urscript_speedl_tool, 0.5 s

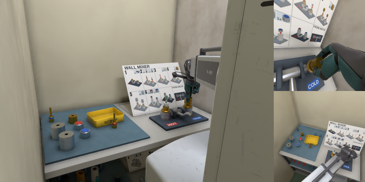R 289 331 998, 0 100 -1, 32 1 95, 33, tips 15 23 121, 24 70 123, 6 72 123, -8 28 66, -17 31 57. Base. Camera 433, 1 28 96, 100 -2 0

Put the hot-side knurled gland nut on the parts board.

speedl(in_tool([-0.001, -0.003, -0.003, 0.00, -0.01, -1.81]), a=5)
rq_move(204)
set_thumb([0.000, 0.000, 0.000])
set_index([0.000, 0.000, 0.000])
set_middle([0.000, 0.000, 0.000])
set_ring([0.000, 0.001, -0.003])
set_little([0.000, 0.000, 0.000])
set_base([0.000, 0.000, 0.000])
